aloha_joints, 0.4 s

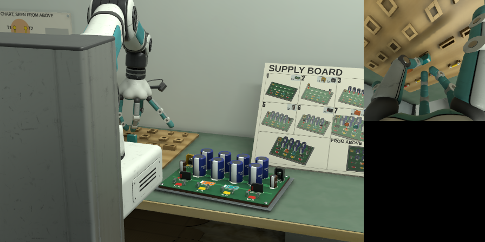R joints -17 68 45 6 70 -165, 742 238 72, -7 8 -99, -100 0 7, 21, tips 0 -19 147, 113 -37 129, 11 15 147, -11 15 147, -112 -36 130. Torso joints 702. Base. Camera -782 -509 607, 89 34 -30, 35 -94 -1
[-0.299, 1.187, 0.783, 0.109, 1.215, -2.880, 0.13, 0.000, -0.019, 0.147, 0.113, -0.037, 0.129, 0.011, 0.015, 0.147, -0.011, 0.015, 0.147, -0.112, -0.036, 0.130, 0.702, 0.000, 0.000, 0.000]

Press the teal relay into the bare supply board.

[-0.296, 1.209, 0.805, 0.111, 1.171, -2.888, 0.14, 0.000, -0.019, 0.148, 0.113, -0.037, 0.128, 0.011, 0.016, 0.147, -0.011, 0.015, 0.147, -0.113, -0.037, 0.129, 0.702, 0.000, 0.000, 0.000]
